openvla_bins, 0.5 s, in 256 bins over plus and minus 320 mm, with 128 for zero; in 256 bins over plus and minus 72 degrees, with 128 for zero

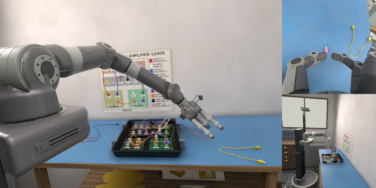R 363 179 858, 72 69 7, 2 7 -100, 12, tips 0 -19 158, 30 124 158, 0 17 160, -30 124 157. Base. Camera 437, -8 -98 -19

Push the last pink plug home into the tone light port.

129 137 130 128 128 128 21 128 128 128 128 128 128 128 128 128 128 128 128 128 128 128
